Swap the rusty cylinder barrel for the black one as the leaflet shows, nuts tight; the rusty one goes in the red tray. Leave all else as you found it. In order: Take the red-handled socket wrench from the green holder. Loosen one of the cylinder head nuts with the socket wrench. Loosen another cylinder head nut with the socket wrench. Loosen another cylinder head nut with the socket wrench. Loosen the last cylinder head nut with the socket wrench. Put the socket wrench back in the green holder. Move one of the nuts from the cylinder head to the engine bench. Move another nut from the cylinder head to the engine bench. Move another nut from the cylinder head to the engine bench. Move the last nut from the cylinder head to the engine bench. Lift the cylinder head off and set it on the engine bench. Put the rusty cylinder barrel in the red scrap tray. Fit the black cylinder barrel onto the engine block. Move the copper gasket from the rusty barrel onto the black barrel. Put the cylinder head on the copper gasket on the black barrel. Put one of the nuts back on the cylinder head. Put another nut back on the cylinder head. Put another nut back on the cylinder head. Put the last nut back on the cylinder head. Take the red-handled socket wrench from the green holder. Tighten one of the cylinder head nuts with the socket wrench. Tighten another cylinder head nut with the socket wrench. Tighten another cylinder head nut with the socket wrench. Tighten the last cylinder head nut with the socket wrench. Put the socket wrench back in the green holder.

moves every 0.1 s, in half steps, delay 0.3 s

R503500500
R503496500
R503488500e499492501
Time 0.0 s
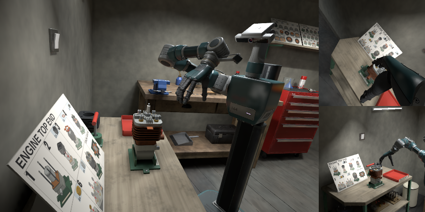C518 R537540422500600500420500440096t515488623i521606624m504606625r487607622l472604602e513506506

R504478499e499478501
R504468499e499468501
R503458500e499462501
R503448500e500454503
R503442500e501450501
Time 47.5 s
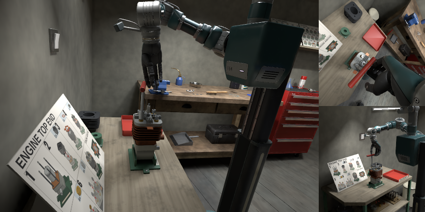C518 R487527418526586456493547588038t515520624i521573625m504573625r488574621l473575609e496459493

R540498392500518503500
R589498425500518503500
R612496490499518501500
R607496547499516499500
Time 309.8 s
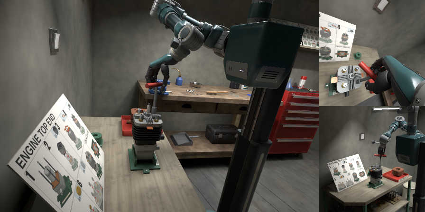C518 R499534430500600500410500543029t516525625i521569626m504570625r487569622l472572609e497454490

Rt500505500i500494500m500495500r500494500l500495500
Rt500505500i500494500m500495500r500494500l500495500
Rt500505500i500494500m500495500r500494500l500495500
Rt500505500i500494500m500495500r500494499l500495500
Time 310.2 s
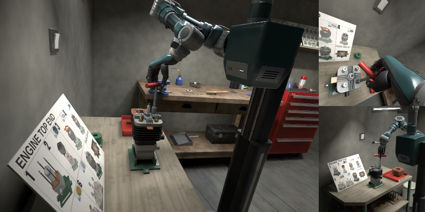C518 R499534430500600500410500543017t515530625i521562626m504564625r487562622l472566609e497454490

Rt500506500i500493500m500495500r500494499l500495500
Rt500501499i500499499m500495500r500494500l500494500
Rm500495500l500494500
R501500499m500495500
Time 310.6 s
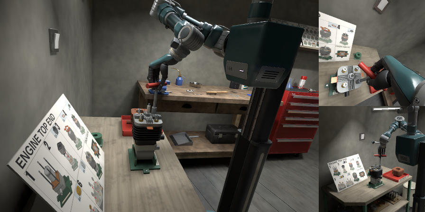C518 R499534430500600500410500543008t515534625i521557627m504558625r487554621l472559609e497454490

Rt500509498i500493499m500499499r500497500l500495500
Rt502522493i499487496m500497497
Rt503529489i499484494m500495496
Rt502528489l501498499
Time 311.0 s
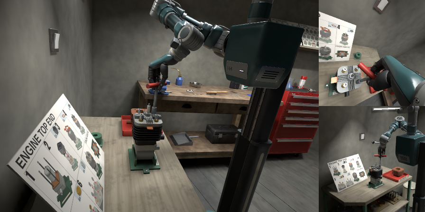C518 R499534430500600500410500543006t515534625i521555626m504554626r487551622l472553609e497454490

Rm501496498r501496498l502497499
Rm501498499
Rl501498499
R501498499500502500500r501498499
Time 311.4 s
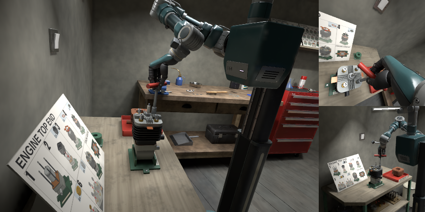C518 R499534430500600500410500543002t516535625i522553625m504552624r487549622l472552610e497454491

R501498499500522500500
R501498499501546501500e498496466
R501498499503570503500e504474446
R501498499503586503500t500530487i497484494m500497499r500496498l501498499e505476442
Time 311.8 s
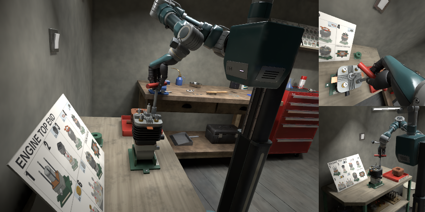C518 R499534431501600499412501548002t517535625i522553625m505552624r488548622l472551609e497454490

R500498500503596503500t501533484i497483492m500496498l502498499e508476448
R499498501501598501500t502536482i498480491m500495498r501496498
R501498501501598501500r501497498e498506480
R503498503503598500500
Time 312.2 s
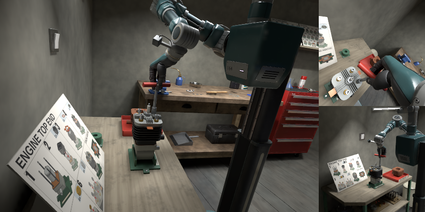C518 R499534430500600500453500588003t516535625i521553626m504553624r487549622l472552609e498450479

R503498500503598500500r501494497
R503498500501598501500e494516514
R504498499501600501500
R503498497500600500500i500483492r502492496l503492497
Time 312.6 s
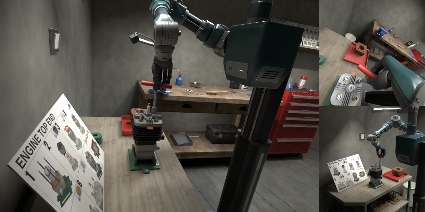C518 R498534431501600500512500599002t514535625i519552625m504553624r487551622l472556610e497451477

R503498497501600499500
R503498497503600500500t506536483i500485493m500496498
R502498496503590500500
R500498494500574500500
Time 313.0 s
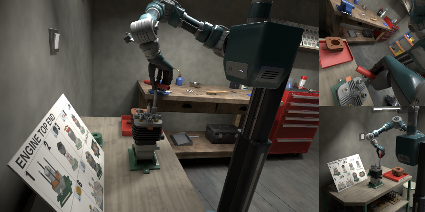C518 R499534432501600499572500570002t512534625i521550625m504553624r486552623l472560611e496454482

R499498490500546500500t511538483i502488495m501497499l500486496
hold
Rt513539482l499485496
R497498491499508501500
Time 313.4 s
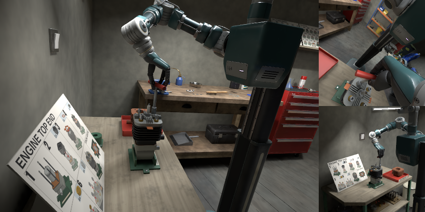C518 R500534433501600500598499521003t509533625i517549624m504553624r486554624l473565611e497456493

hold
Rt514539482l498486497
Rt514537484i503490495m500498499r503489495l497489498
R497498491499496501500t514531488i503493497m500499500r502490496l496489498
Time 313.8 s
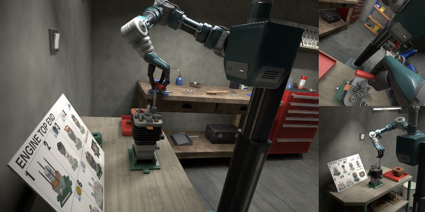C518 R500534432501600501598499520003t509533625i517549624m504553625r486554624l472565611e497456493

R497498491499482501500t513527490i502496498m500501500r502491496
R499498493500462500500t511523492i500499499l494490498
R500498494500444500500t509520493i500498499m500501500l495490498
R500498494500446500500t505517495
R504498496500460500500t501512496i499493498m500499500l499491498
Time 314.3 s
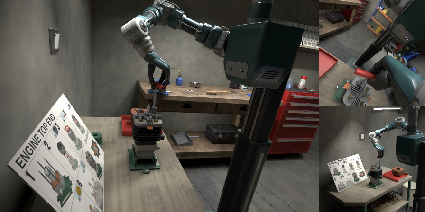C518 R499534432500600500595500531003t514534625i521551625m504555625r487554623l472563611e496456490

R504496499499480499500t498510497m500498500l501493498
R504496499497492500500t496509497i499491497l502494499
Rt495510497l503496499
R504496499500500500500r500498499l504497499
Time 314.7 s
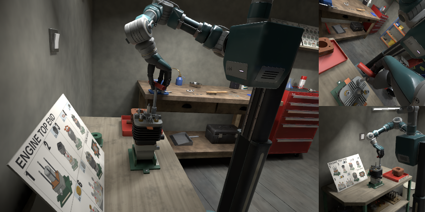C518 R499534431500600501580499560002t521538624i521555626m504555625r488549621l469553609e495456485

Rt494511497l505497499
R503498497t494509497i499494498m500501500
R503496497t493508497i499495498l505497499
R504484499
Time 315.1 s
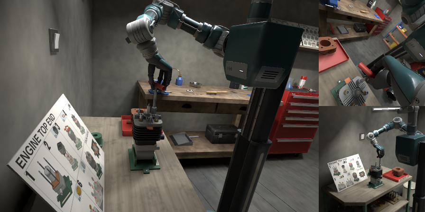C518 R499534431500600500579500561002t520536625i521554626m504554625r488548621l470552609e496456485

R503472497t493510497i500493498m500498499
R504462493t493511496
R505460487499500501500t494510497i500494498
R505456470498498504500t495509497i500496498m500499499r500499500l502499499
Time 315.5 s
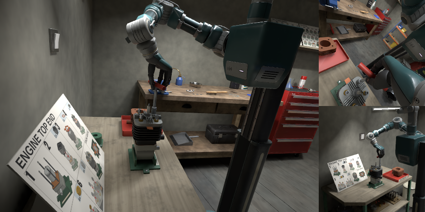C518 R499533431500600500579500561003t519536625i521553625m504555625r487549621l472552610e496455486

R502452453498496507500
R500450439500496508500t495510497
R493454438500498508500t495511496i499495498e511476445
R476484449498498507500t494512496m500498499l502499499
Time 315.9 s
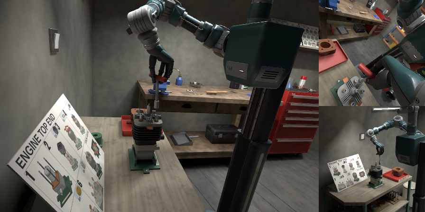C518 R499524427498600499578502562003t517535625i522552625m504555625r487548621l473551609e498451482

R458518462498498507500
R452542479498498504500
R458542488l501499500
R476536495
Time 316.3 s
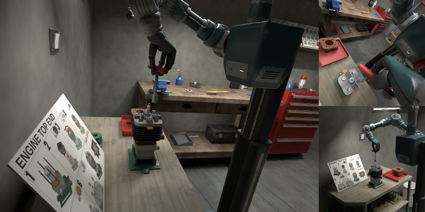C518 R495518416493600498577506564003t517536625i521552625m504555625r487548621l473552609e498450472

R492526497500500503500
R500514497
hold
hold
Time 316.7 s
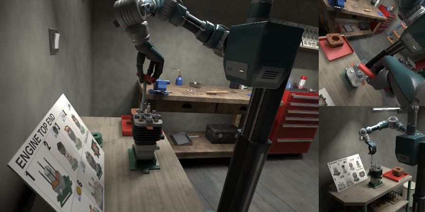C518 R487527414492600498576507564003t516536625i521552625m504555625r487548621l473552609e497455469

hold
R504502502497492500500
R506504503497488500500
R506502503497490500500
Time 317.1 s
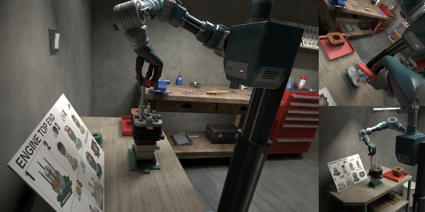C518 R487528413491600498576508564003t516536625i521552625m504555625r487548621l473552609e496455469

hold
hold
hold
R503498500
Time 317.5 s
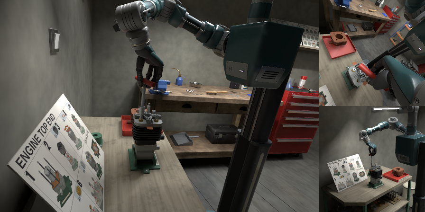C518 R488529414491600495572510568003t516536625i521552625m504555625r487548621l473552609e496455470

R503500500
R503502500
Rl500498499
R504502499
R504504499
R504504499
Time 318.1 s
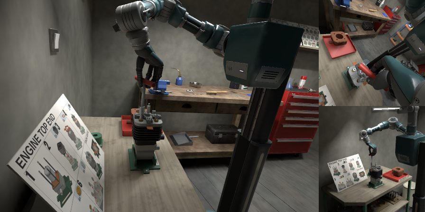C518 R487529414491600495572509568003t516536625i521552625m504555625r487548621l473552609e496455470

R501504499
hold
hold
R504498499
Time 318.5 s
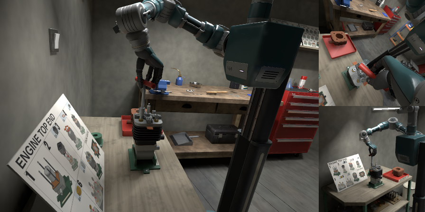C518 R488530414491600495572509568003t516536625i521552625m504555625r487548621l472552609e496456470

hold
hold
R503504497
R503508497
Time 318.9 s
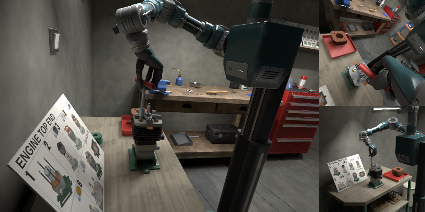C518 R488531414491600495572509568003t516536625i521552625m504555625r487548621l472552609e496456470

R503512497
R503510497
hold
hold
